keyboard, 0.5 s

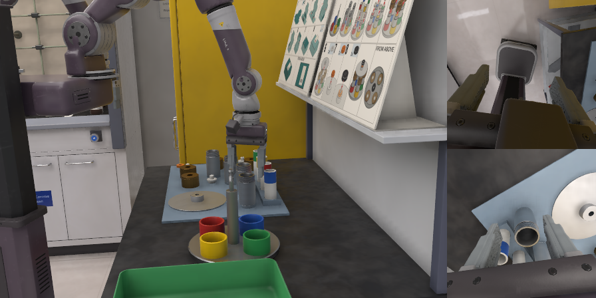R 45 331 1148, -3 100 2, -97 -4 24, 62. L -428 211 1628, 0 100 0, 96 0 -29, 94. Base. Camera 442, -1 23 97, 100 4 0

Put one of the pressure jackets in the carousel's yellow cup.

R> a2 r20 w25 k1 e8 l2
